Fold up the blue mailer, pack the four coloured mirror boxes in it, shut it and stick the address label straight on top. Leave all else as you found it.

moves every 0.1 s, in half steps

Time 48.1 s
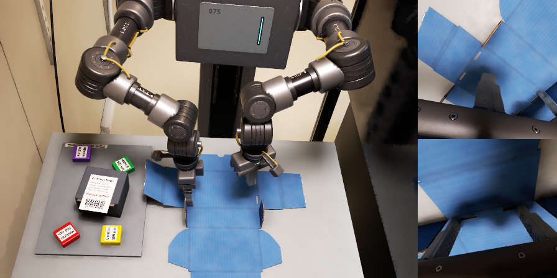C550 R500798448510599500500500600095e441704468 L541775440506600500410505457000e590683462

hold
hold
hold
L499500499
R504494501501500499460 L492506509499482499540
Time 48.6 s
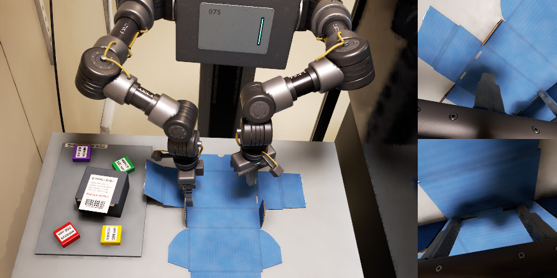C550 R500798448510599500500500600095e440704468 L541775440506600500410505457000e590683462

R510456501501500499460 L480516528496452499540e480500501
R510418509499500501460 L472528542494428497540e474510498
R501394531494498503500 L471536546494420497540e472522495
R494402560495498506460 L473546544494418497540e466528496
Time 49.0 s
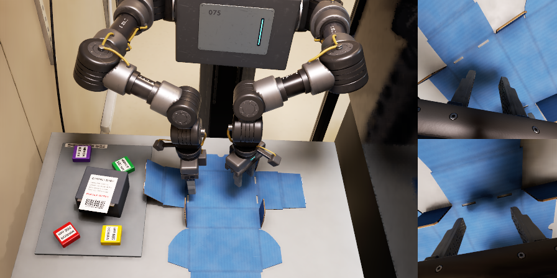C550 R501785451510600499499501600067e440695470 L537779447507600500435505424047e586685462

R489420583493500507460e488422522 L480556533493418496529e467536494
R486450601493500507460e497426521 L487562520493418496500e473548491
R483478612493500507460e505444515 L492568512494418497500
R485514611496500507469 L497560506496434499500
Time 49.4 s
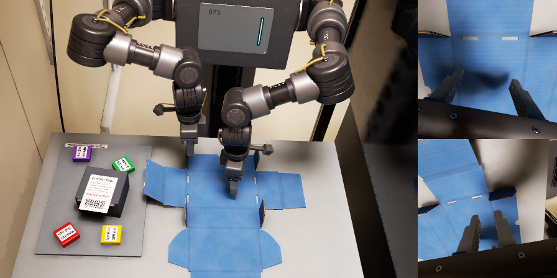C550 R498773469505600493499507600017e439681474 L533791452510600500486501401076e580694460

R487548600496500507500 L499544504497464500500
R490568578496500507500 L500530500
R495568547 L499524499
R498550520499500504500 L500518500
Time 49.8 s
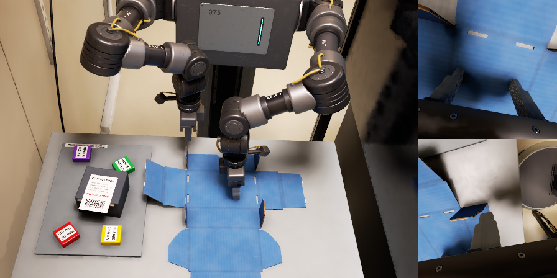C550 R496784485501599490499510599000e447688470 L533798452510600500502500400076e580700459

R499526504
R499508499500500500500
R500502497
hold
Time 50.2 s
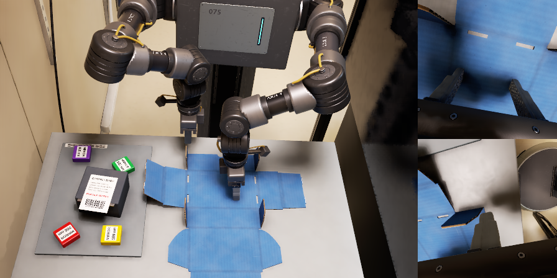C550 R496787486500599489499511599000e448691469 L533798452510600500502500400076e580700459

R500504497
R499524499
R499542499
R499544501
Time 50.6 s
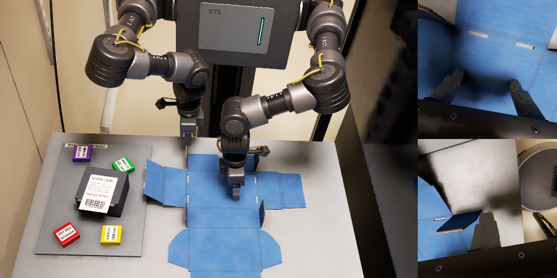C550 R496790486500599490499510599000e448695468 L533798452510600500502500400076e580700459

R500530500
R500514497
R500498492
R500486489
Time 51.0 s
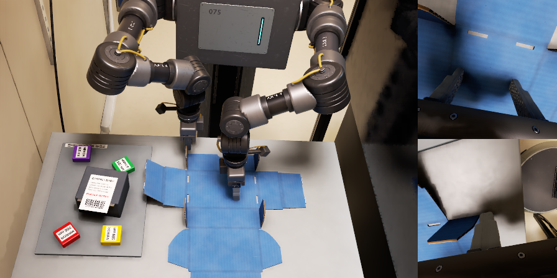C550 R496795485500599490498510599000e449699467 L533798452510600500502500400076e580700459

R501478487503500500500
R501470484507500501500e485466508
R501468479510500501500e478466509
R499468475511500500500e475466512
